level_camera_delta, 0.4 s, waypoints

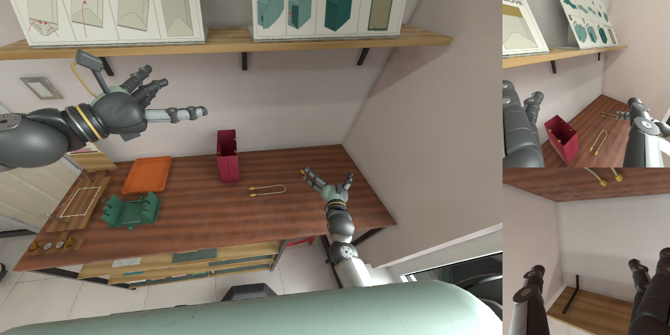R 330 544 433, 20 7 98, -98 8 19, 126, tips 0 -76 145, 23 103 129, 0 74 147, -23 103 129. L -157 174 351, 70 7 72, 71 8 -70, 126, tips 0 76 145, 23 -102 129, 0 -74 147, -23 -102 129. Base. Camera 722, 0 76 65, 100 0 0

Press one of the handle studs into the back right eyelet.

R498495502499497508500t500502500i500499501m500498500r500499501 L501506504493497497500t500498500i500500499m500503500r500500499 B500500500
